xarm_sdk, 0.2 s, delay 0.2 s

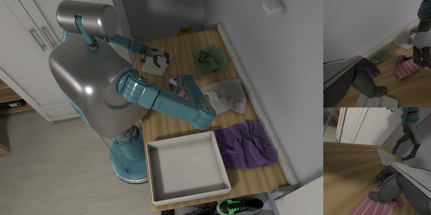R 361 -130 820, -3 2 -100, 29 96 1, 27, tips 15 26 124, 21 68 125, 4 68 125. L 435 32 892, 11 -19 -98, -90 39 -18, 40, tips 15 -19 124, 21 -74 126, 4 -74 126. Base. Camera -199 -733 1915, 32 44 -84, 70 -71 -11
right.set_servo_cartesian([360.7, -129.9, 820.5, 179.4, -2.2, 163.2])
right.set_gripper_position(236)
right.move_thumb(15.1, 26.0, 124.3)
right.move_index(21.4, 67.6, 125.3)
right.move_middle(4.1, 67.7, 124.9)
left.set_servo_cartesian([434.5, 32.2, 892.3, -169.7, -7.7, -115.0])
left.set_gripper_position(354)
left.move_thumb(15.4, -19.1, 124.2)
left.move_index(21.1, -74.1, 125.6)
left.move_middle(3.9, -74.1, 125.7)
base.move(0.0, 0.0, 0.0)

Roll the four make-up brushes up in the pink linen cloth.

right.set_servo_cartesian([364.1, -132.2, 805.0, 179.3, -2.1, 163.2])
right.set_gripper_position(239)
right.move_thumb(15.4, 26.3, 124.6)
right.move_index(21.4, 67.7, 125.3)
right.move_middle(4.2, 67.8, 124.9)
left.set_servo_cartesian([434.6, 32.3, 892.3, -169.7, -7.7, -115.0])
left.set_gripper_position(353)
left.move_thumb(15.6, -18.9, 124.2)
left.move_index(21.1, -73.3, 125.6)
left.move_middle(3.9, -74.2, 125.7)
base.move(0.0, 0.1, 0.0)
